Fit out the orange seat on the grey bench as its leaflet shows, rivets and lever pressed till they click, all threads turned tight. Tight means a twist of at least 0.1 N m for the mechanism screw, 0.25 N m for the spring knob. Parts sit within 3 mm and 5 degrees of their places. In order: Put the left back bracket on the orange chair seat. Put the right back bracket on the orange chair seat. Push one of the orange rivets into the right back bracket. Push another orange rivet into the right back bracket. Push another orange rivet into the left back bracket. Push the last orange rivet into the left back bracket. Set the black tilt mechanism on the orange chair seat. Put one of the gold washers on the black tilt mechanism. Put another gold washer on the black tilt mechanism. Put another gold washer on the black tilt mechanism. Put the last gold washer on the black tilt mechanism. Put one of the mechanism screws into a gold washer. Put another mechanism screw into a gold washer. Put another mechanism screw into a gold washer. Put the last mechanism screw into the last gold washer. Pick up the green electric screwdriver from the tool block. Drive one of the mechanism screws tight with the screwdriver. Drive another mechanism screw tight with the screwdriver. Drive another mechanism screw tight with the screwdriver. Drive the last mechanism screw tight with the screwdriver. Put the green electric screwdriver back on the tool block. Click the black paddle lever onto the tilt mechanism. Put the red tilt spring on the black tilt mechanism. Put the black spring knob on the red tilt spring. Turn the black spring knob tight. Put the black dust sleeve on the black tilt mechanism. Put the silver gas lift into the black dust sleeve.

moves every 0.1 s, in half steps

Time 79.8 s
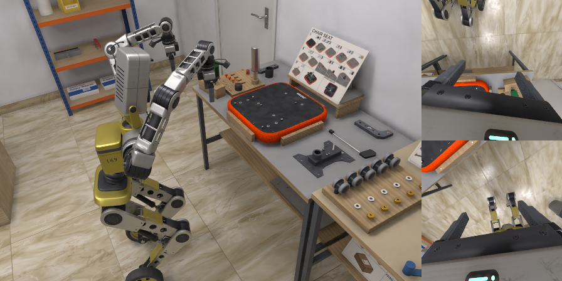C538 R480694585500600500519500402110e442660527 L432693658500600500481500598110e365663652

hold
hold
L497504503500498500500
L491508508498496499500
L485514514496494499500
L480520517496492501500e483526522
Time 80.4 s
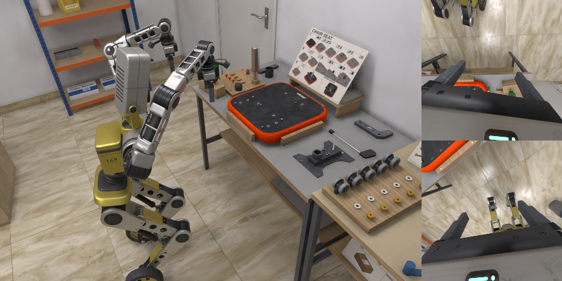C538 R480694585500600500519500402110e442660527 L430695660501600498478502597110e363665654

L477526520496490501500e483534530
L477534522494488500500e478542531
L477542522492486500500e480548534
L477548520491488502500e481556536
L482554518492490500500e486564540
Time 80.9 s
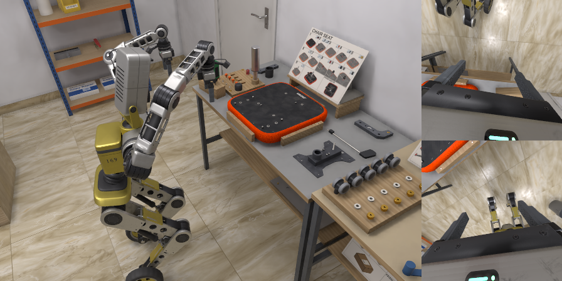C538 R480694585500600500519500402110e442660527 L424706666501600491467509594110e357678663

L494558515490494497500e490570541
L507558512490502493500e498574541
L522556509487510486500e507576540
L539550503485518481500e516576538
L554546495486526477500e527572535
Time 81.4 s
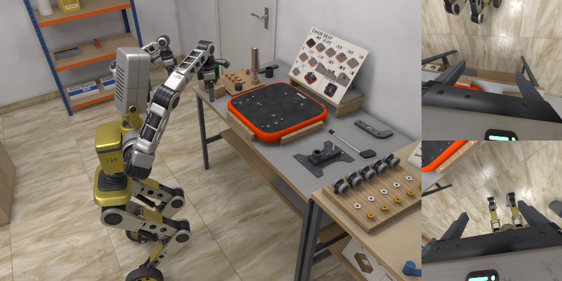C538 R480694585500600500519500402110e442659527 L429721668512597478477524594110e358698674

L567542486489532472500e537570532
L575534478492536471500e550564529
L582526468494538471500e559560528
L590518457496540470500e569546522
L595508447501544467500e575534516
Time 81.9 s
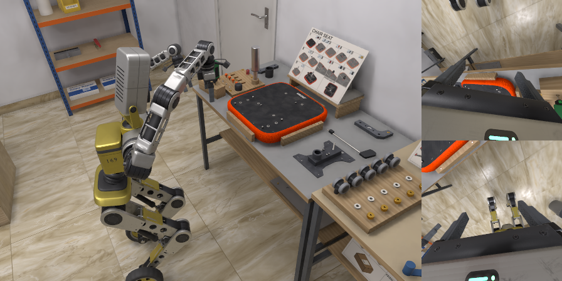C538 R480694585500600500519500402110e442660527 L452729659528590465520530593110e372715682

Re500500500 L595498440506546466500e580522511
L588490434509544469500e582510503
Re500500500 L581486430509542476500e585494500
L561496433509532492500e577482493
L542502443508520507500e567474491
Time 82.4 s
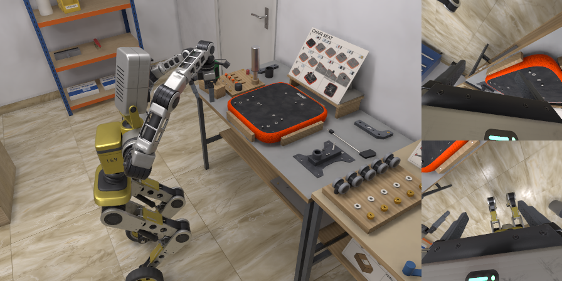C538 R480694585500600500519500402110e442659527 L472727642529587461557517581110e395716683

L526506453508512515500e562468487
L518506461511508518500e553460484
L513502470515504519500e545452482
L511498478518500518500e542452479
L509498484518498516500e536450477
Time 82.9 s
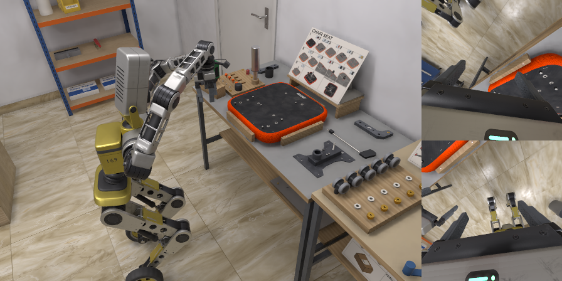C538 R480694585500600500519500402110e442660527 L477728633512595472558516580110e409705678

L507496492519498514500e528450477
L505494497519496512500e521454477
L502492501520494510500e517456478
L501490504519494508500e513458479
L502488507517494505500e506462481
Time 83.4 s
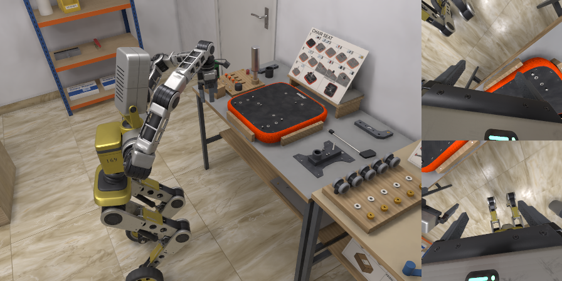C538 R480694585500600500519500402110e442659527 L478726633503599490553507585110e415692672

L502490507515494504500e505468483
L500490506512494503500e504474485
L498492506510496503500e501480488
L498494506508498502500e500486492
L501496504504498501500
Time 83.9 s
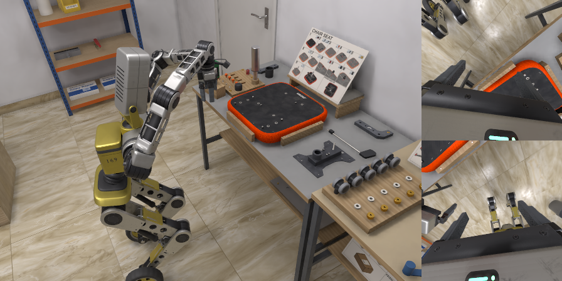C538 R480694585500600500519500402110e442660527 L478724634500600500549500587110e416686668

hold
hold
hold
R504504480500502500500 L493502488500486500497
R508508459500504500500e513488448 L487502473500470500491
R511510432500508500500e524488419 L481500457500456500500
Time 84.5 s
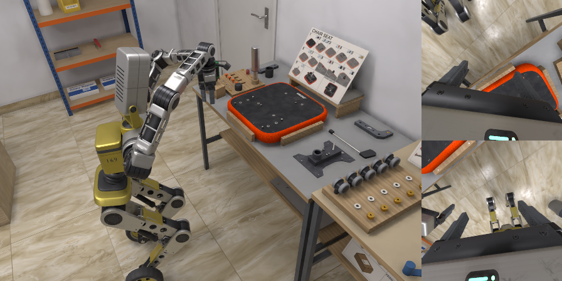C538 R481695581500600500517500402110e443658522 L477724632500600500539500592101e416685668

R514512417500510500500 L475502449500442500493
R514514408500510500500e512490403 L473504444500436500500
R515514406500510500500e514498404 L473502442500434500493
R517516405500510500500 L473504442499434502500
R515516404500510500500e509514411 L471504443498434499494e496470478
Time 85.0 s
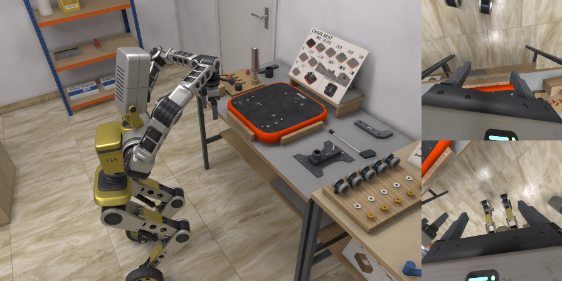C538 R485699556500600500508500400110e447656496 L470725617500600501481499598087e416679664

R515514404500510500500 L471502443498434499500e495466476
R515514404499510502500 L471502442500434500493e498466472
R517514405498510501500e500524423 L473504442500434500500e498466470
R517516405498510499500e505536420 L473504444498432499494e497466468
R515516404500510500500e497534426 L473502444498434501500e499468466
